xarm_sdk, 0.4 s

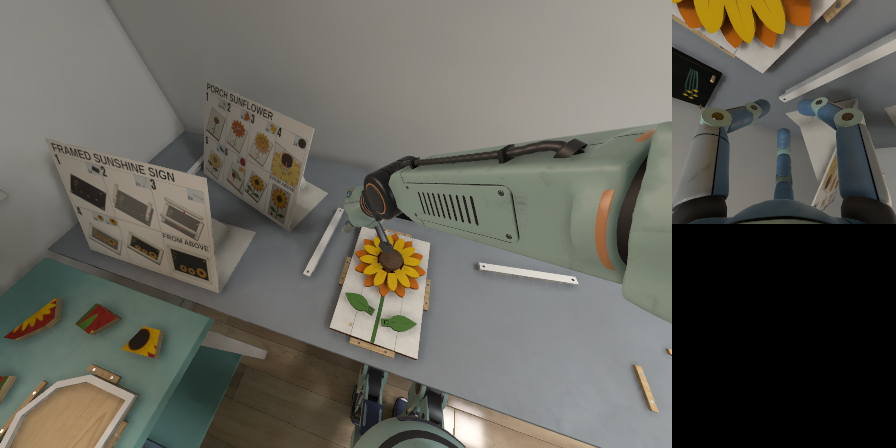R 396 294 112, 38 29 -88, -28 94 19, 37, tips 0 -27 147, 23 13 146, -23 13 146. Base. Camera 58 233 574, 53 18 -83, 32 -95 0
arm.set_servo_cartesian([396.4, 294.2, 111.9, 167.7, 25.9, -169.1])
arm.set_gripper_position(223)
arm.move_thumb(0.0, -26.7, 146.8)
arm.move_index(23.1, 13.1, 146.5)
arm.move_middle(-23.2, 13.1, 146.5)
base.move(0.0, 0.0, 0.0)

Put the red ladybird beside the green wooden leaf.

arm.set_servo_cartesian([497.8, 321.6, 103.3, 162.7, 15.8, -195.2])
arm.set_gripper_position(225)
arm.move_index(23.5, 13.2, 146.6)
arm.move_middle(-23.5, 13.2, 146.6)
base.move(-0.2, -0.1, 0.0)
